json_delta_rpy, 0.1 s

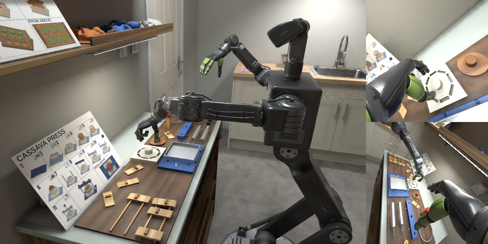R 388 -332 361, 16 22 -96, 56 78 27, 96, tips 15 -12 123, 21 106 124, 4 106 125, -13 107 122, -28 104 102. L 629 27 103, 0 1 -100, -100 1 0, 56, tips 15 -11 124, 23 -82 125, 6 -82 125, -10 -40 66, -21 -39 60. Base. Camera 161 1078 699, 25 -88 -40, -96 -27 0

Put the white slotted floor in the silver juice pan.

{"left": {"position": {"x": 0.5, "y": -0.3, "z": -10.3}}}
